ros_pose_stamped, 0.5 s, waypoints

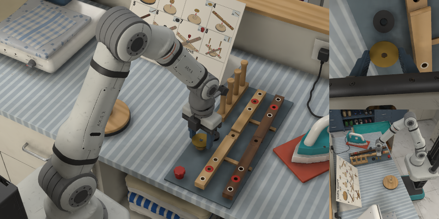R 491 -95 41, 0 0 -100, -6 -100 0, 54. Camera -427 -718 1261, 55 45 -70, 62 -78 -2
pose: {position: {x: 0.4906, y: -0.0947, z: 0.0408}, orientation: {x: 1.000, y: -0.029, z: 0.002, w: 0.001}}
gripper: {position: 0.0539}

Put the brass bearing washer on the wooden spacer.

pose: {position: {x: 0.4766, y: -0.0425, z: 0.1218}, orientation: {x: 1.000, y: -0.016, z: 0.004, w: -0.001}}
gripper: {position: 0.0440}
